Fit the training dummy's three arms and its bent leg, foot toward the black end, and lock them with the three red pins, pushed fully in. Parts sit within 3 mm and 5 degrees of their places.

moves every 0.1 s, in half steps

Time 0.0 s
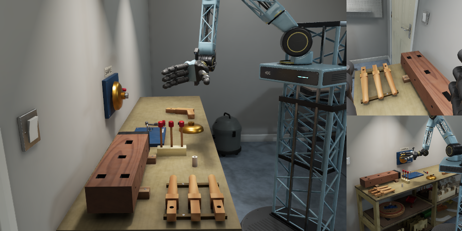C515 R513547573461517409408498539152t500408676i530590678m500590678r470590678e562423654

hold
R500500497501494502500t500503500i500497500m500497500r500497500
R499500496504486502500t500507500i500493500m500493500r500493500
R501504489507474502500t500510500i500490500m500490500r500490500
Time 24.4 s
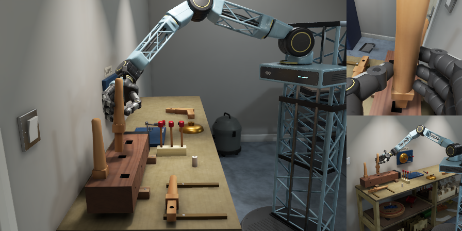C515 R451565521499538408400494498030t500473676i530522677m500527678r470526678e531468632

R500508500499508493500
R500504500
hold
hold
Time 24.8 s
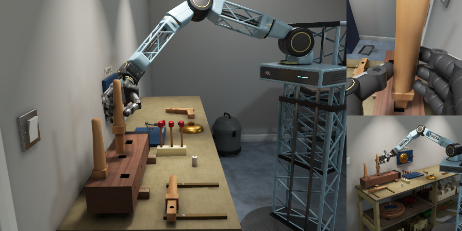C515 R451566521497538408400497502030t500473676i530522677m500527678r470526678e531469633

hold
R503508500502500499500
R504516502503500497500
R504522502
R501522502
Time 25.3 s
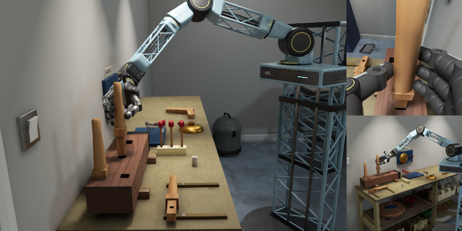C515 R452569521498539408400498502030t500473676i530522677m500527678r470526678e530470632

R498520501
R498518501
Rt500529488
hold
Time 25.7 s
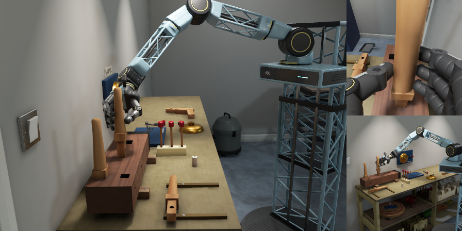C515 R451573521498539408400498502030t500473676i530522677m500527678r470526678e529473632

hold
hold
R500514500
R500528500
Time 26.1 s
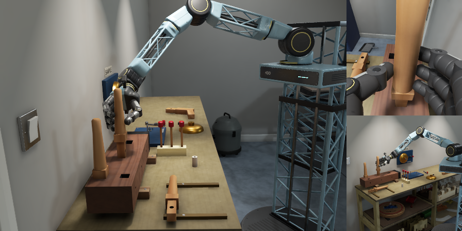C515 R451575521498539408400498502030t500473676i530522677m500527678r470526678e529473632

R500546500
R501556502
R501554502
R498546501
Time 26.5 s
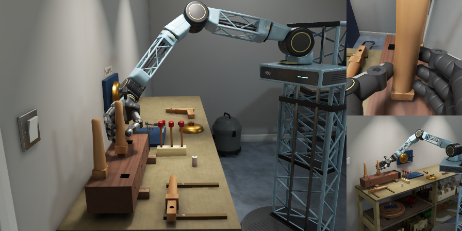C515 R451586521498539408400498502030t500473676i530522677m500527678r470526678e526482632

R500534500
R501522502e498512491
R501510502e500502494
hold
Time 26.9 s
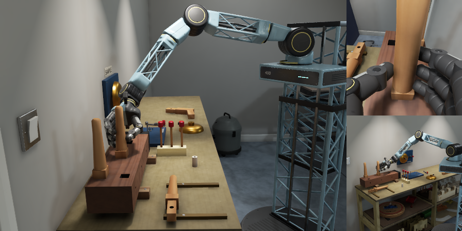C515 R451590521498539408400498502030t500474676i530522677m500527678r470526678e526485631

hold
R501506502502500499500
hold
hold
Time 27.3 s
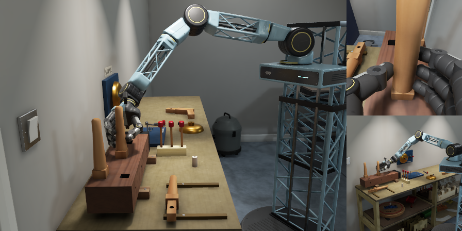C515 R451590521498539408400498502030t500473676i530522677m500527678r470526678e526485631

R501504502t500522492i500490497m500487497r500486496
Rt500508498i500497499m500495499r500495499
R501502502t500499500i500501500m500501500r500501500
R501500504
R501498520r500501500
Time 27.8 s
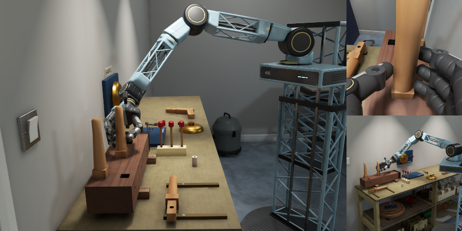C515 R451590522498540408400498502034t500471676i530525678m500529679r470527679e526485631

R501494538501500502500t500500499i500501500m500501500
R503492550501492510500t500497500i500502500m500503500r500503500
R510492549500480518500t500493500i500507500m500506500r500506500
R519498544501470526500t500493500i500508500r500506500
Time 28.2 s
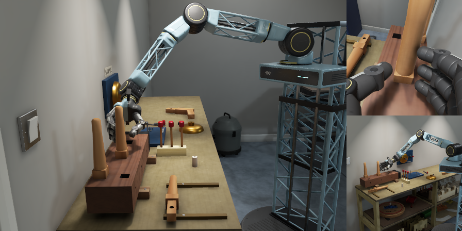C515 R453588532502540408401488492041t500468676i530529678m500532678r470531679e526483636

R530502542500464534500
R540506532501460538500t500497500
R547512518502458540500
R549516503502456540500i500501500
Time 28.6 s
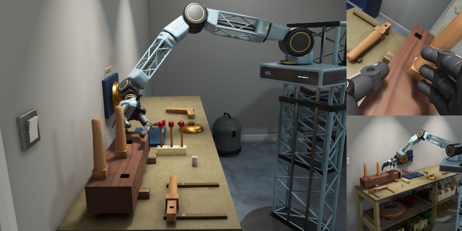C515 R462590538517544412415461465046t500464676i530533678m500534678r470534679e526482639

R550516494502456540500
R549516487502458540500
R550516479502458540500
R548518470502458540500
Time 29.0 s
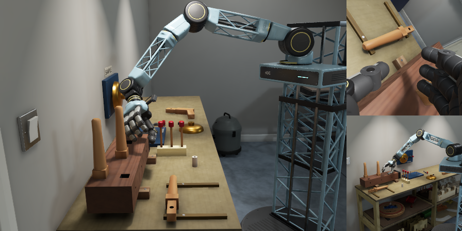C515 R473594535529552420445440441047t500464676i530534678m500534678r470534679e526481635

R544518468502458540500e505486456
R543518464502458540500
R540516461502458540500
R539516459502458540500
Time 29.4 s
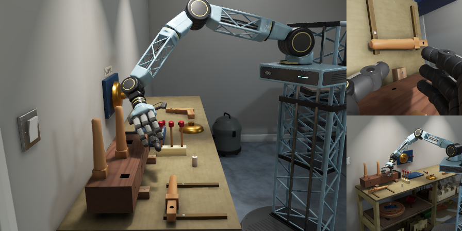C515 R482598527536563431486430430047t500464676i530534678m500534678r470534679e528478626

R538516458502460540500
R535516455502460540500
R531516453502458540500
R528516453502458540500
